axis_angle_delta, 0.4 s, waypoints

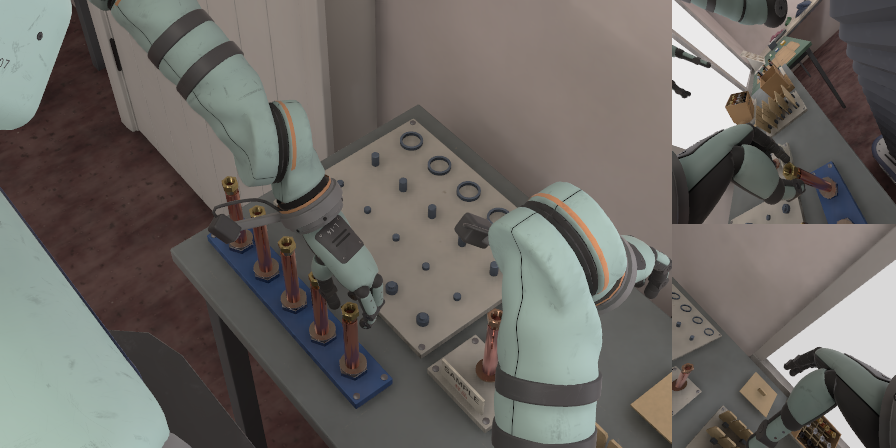R 449 -132 269, 0 0 -100, 100 0 0, 81, tips 13 -10 103, 18 89 104, 3 90 105. L 345 87 117, -1 0 -100, -25 97 1, 15, tips 13 -20 105, 13 -59 106, 5 -36 62. Base. Camera 2 -404 998, 35 52 -78, 79 -61 -4

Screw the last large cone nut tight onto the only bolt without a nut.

right position: -0.1 0.2 0.0; rotation: -0.77 -0.62 -0.13 0.2; thumb: 0.0 0.0 0.0
left position: 0.1 0.3 0.0; rotation: 0.00 -0.01 1.00 42.0; gripper: 1.6; thumb: 0.0 0.0 0.0; index: 0.0 0.0 0.0; middle: 0.0 0.0 0.0
base: 0.0 0.0 0.0
